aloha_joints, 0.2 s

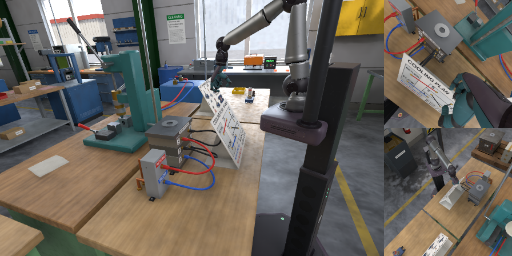R joints -3 10 9 107 1 56 -20, 412 84 375, -43 -26 -87, 74 45 -50, 25, tips 17 19 107, 16 74 108, 6 44 74, -10 41 66, -21 39 59. Torso joints 861. Base. Camera -277 968 664, 67 -61 -42, -69 -72 -6
[-0.059, 0.171, 0.155, 1.875, 0.015, 0.981, -0.345, 0.26, 0.017, 0.019, 0.107, 0.016, 0.074, 0.108, 0.006, 0.044, 0.074, -0.010, 0.041, 0.066, -0.021, 0.039, 0.059, 0.861, 0.000, 0.000, 0.000]

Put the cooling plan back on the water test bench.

[-0.059, 0.169, 0.154, 1.873, 0.015, 0.989, -0.346, 0.27, 0.016, 0.018, 0.106, 0.017, 0.075, 0.107, 0.006, 0.044, 0.074, -0.010, 0.041, 0.066, -0.021, 0.039, 0.059, 0.861, 0.000, 0.000, 0.000]
